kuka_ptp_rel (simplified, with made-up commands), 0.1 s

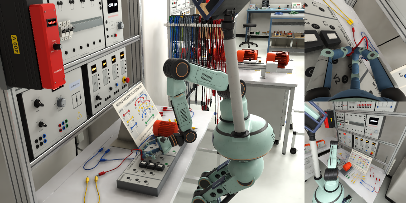R joints -50 53 134 17 -87 75, 339 377 73, 79 53 -30, 59 -79 18, 3, tips 0 -18 145, 6 1 147, -4 3 147. Torso joints 219. Base. Camera -196 1634 881, 33 -87 -36, -94 -34 -3

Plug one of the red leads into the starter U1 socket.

PTP_REL {A1 -0.03, A2 -0.24, A3 0.17, A4 0.03, A5 0.06, A6 -0.01}
GRIP(38.6)
